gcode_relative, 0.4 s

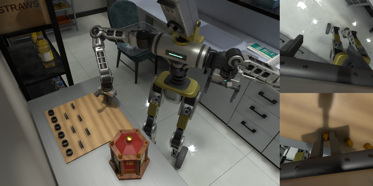R 277 -351 30, 0 0 -100, 4 -100 0, 17. L 220 271 354, 0 0 -100, 0 -100 0, 110. Base. Camera 1013 260 1010, -64 -33 -69, -48 88 3

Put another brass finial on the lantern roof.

T1 G91 G1 X14.9 Y26.0 Z40.5 A0.0 B0.0 C0.0 S0.0
